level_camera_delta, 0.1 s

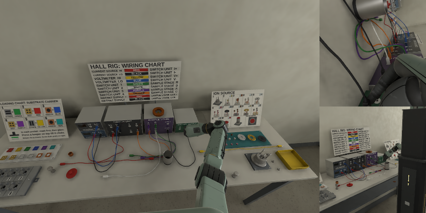R 203 784 589, -15 76 63, -98 -3 -19, 0, tips 21 42 149, 21 70 151, 8 54 75, -13 52 68. Base. Head 86 42. Camera 841, 0 67 74, 100 0 0

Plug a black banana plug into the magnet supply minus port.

R498500501500500500499t502510497i501491497m500500500r500500500 B500500500
